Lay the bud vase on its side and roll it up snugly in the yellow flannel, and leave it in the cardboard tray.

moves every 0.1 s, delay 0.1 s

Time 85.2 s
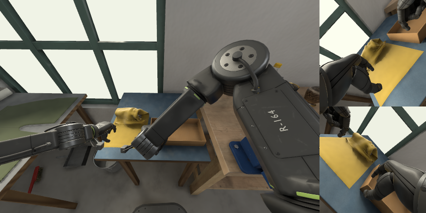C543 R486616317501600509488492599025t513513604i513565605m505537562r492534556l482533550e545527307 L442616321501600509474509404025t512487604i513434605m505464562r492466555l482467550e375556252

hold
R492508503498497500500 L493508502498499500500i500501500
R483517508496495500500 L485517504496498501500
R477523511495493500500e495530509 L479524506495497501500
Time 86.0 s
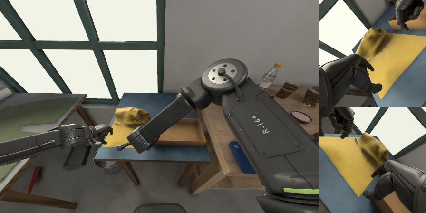C543 R477625321501600502479499598025t513513604i513565605m505537562r492534556l482533550e543539310 L434626323500600501478501403025t512487604i513435605m505464562r492466555l482467550e375558252

R498518501 L498517499
R500512500 L500511499
hold
hold
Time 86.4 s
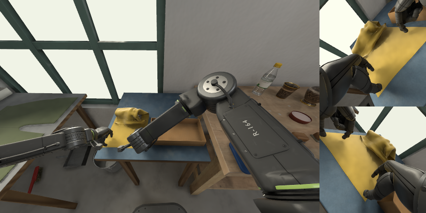C543 R475632322500600500477500597025t513513604i513565605m505537562r492534556l482533550e543546312 L432632323501600500478500402025t512487604i513435605m505464562r492466555l482467550e375559253

hold
hold
R501501501 L501500501
R501502502 L501501502
R501502502 L501502502
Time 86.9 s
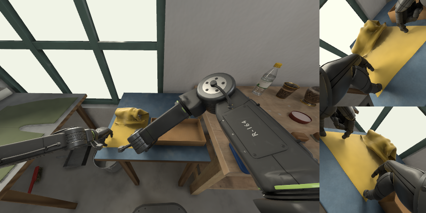C543 R475632322500600500477500597025t513513604i513565605m505537562r492534556l482533550e543547312 L432632324500600500478501402025t512487604i513435605m505464562r492466555l482467550e375559253

R501502501 L501503501
R501502500 L501503500
R501503499 L501503499t500499500
R501504499
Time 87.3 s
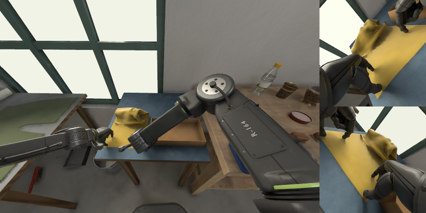C543 R474633323500600500477500597025t513513604i513565605m505537562r492534556l482533550e542548312 L432633325500600501478501402025t512487604i513435605m505464562r492466555l482467550e375560255

Rt500503500i500497500 Lt501497500i500502500
R501503500t500505500i500495500 Lt501495500i500505500
R501502500
Li500505500
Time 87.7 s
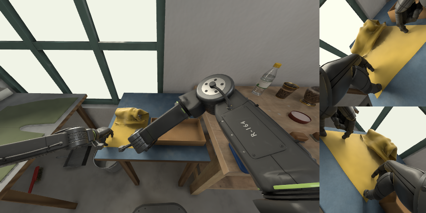C543 R474633323500600500477500597023t513515604i512564605m505537562r492534556l482533550e542548313 L432633325500600500478501402023t512486604i512437605m505464562r492466555l482467550e375560255

Rt500504500i500495500 Lt501495500i500505500
Rt500504500 L500502499i500505500
Ri500495500 Li500505500
Rt500504500i500495500 Lt500495500i500506500
Rt500504500i500495500 Li500506500
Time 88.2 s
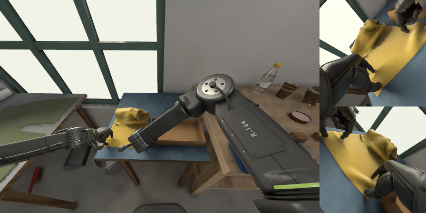C543 R474633323500600500477500597018t512518604i512561605m505537562r492534556l482533550e542548312 L432633325500600501478501402018t512483604i512441606m505464562r492466555l482467550e375560255

Ri500494500 Lt501496500i501507500
Rt500504500i500493500 Lt501495500i501508499
Rt500504500i500493499 Li501509499
Rt500504500i501491499 Lt500496500i501508499
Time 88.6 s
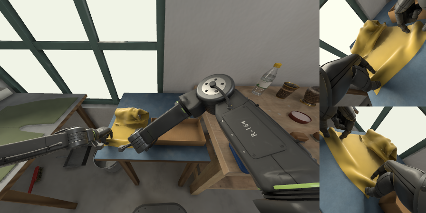C543 R474633323500600501477499597014t512521604i512559606m505537562r492534556l482533550e542548312 L432633325501600501478501402012t512479604i513445606m505464562r492466555l482467550e375560255

R502502498t500504500i501491499 Lt500496500i500506500
Lt500495500i500506500
Rt500504500i500494500 Lt500495500i500506500
R501503499t500504500i501494500 Lt500495500i501508499
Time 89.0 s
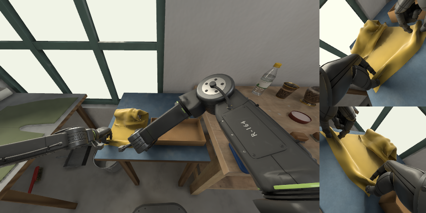C543 R474633323500600501477499597007t512525604i513552606m505537562r492534556l482533550e542548312 L432633325501600501478501402005t512475605i513452606m505464562r492466555l482467550e375560255

Rt500504500i501493500 Lt500495500i501509498
Rt500504500i501492499 Lt500495500i501507498
R501502498t500504500i501491498 Lt500494500
Rt500504500i501490497 Lt500495499
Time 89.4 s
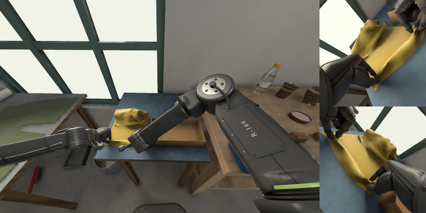C543 R474633323500600501477499597001t513529604i513549607m505537562r492534556l482533550e542548312 L432633325501600501478501402000t513471605i514458605m505464562r492466555l482467550e375560255

R501502499t500505500 Lt501488496i502511496m500500499r500500499l500500499
Rt500505500 Lt502481493i504517492m500500497r500500497l500500498
Rt501504499i501496499 Lt502479491i504520490
Rt501511496i502489496m500500499r500500498l500500499 Lt502479492m500500497l501500498
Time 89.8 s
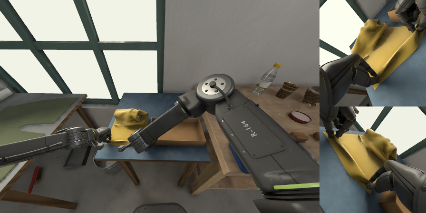C543 R474633323500600500477500597000t512531605i514544606m505537562r492534556l482533550e542548312 L432633325501600501478501402000t513471605i514459605m505464561r492466554l482467549e375560255

Rt502518493i503482492m500500497l500500498 Lm500500497r500500498l501500498
Rt503520492i504480491r500500497l501500498 Lr500500498
Rt502520492m500500497l501500498 Lm500500497r500500498l500500498
Rm500500497r500500498l501501498 Lr500500498l500500498
Rr500500498l500500498 Lm500500497r500500498
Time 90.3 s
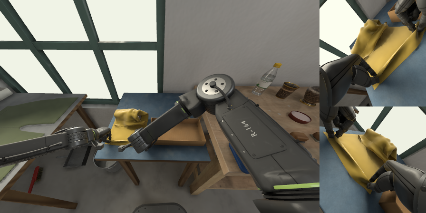C543 R474633323500600500477500597000t512532605i514542605m505537559r492534553l483533548e542548312 L432633325501600501478501402000t513470605i514459605m505464557r492466551l483467546e375560255

Rm500500497r500500498l500500498 Lr500500498l500499498
Rr499500498l500500498 Lm500499498r500499498
R502502500m500500498r499500498 L500501500
R502497503m500500498r500500498l500501498 L500497503m500499499l500499499
R502492507r500501498 L500492507r500499499
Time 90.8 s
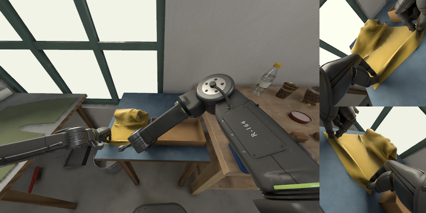C543 R474633323500600500477500597000t512532605i514542605m505537555r492534550l482533545e542548312 L432633325501600500478501402000t513470605i514459605m505463553r492466548l482466543e375560255

R502487509501500500500m500501498 L500486509
R502484508l500501499 L500484508501499500500
R502488505r500501499 L500488505r499499499
hold
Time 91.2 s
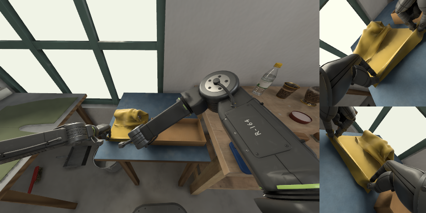C543 R475629325500600501477499597000t512532605i514542605m505538553r492535548l482534543e544545312 L432629327501600501478501402000t513470605i514459605m505462553r492465547l482465543e376559255

Rr500501499
hold
hold
hold
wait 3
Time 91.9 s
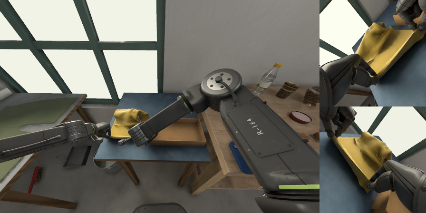C543 R475628326500600501477499597000t512532605i514542605m505538552r492536547l482535543e544544312 L432628328501600501479501402000t513470605i514459605m505462553r491464547l482465543e376558255

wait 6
R502482508501501500500 L502481508501500501500
R503464517502502500500 L502464517502500501500
R503452525503502500500 L503452525503500500500
R503453528503502500500 L503453529503500500500
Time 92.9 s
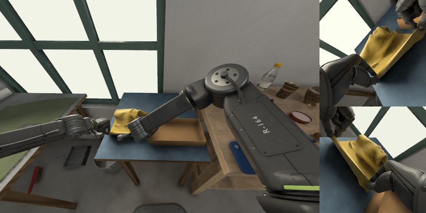C543 R475621330500600502478498598000t512532605i514542605m505538552r492536547l482535543e546541311 L432620332500600503479502402000t513470605i514459605m505462553r491464547l482465543e376557256

R503459535503502500500 L503458535503500500500
R503465541503502500500 L503465541503500500500e511485525
R504475548503502500500 L503474547503500500500
R504484551504502500500 L503483551504499500500
